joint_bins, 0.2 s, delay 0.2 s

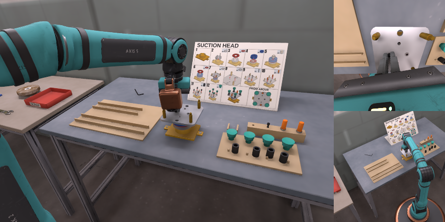R joints 6 -3 107 0 76 149, 614 -63 926, 0 0 -100, 42 -91 0, 8. Camera 60 -453 1315, 68 53 -51, 58 -81 -8

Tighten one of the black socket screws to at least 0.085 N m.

128 127 129 127 127 130 60
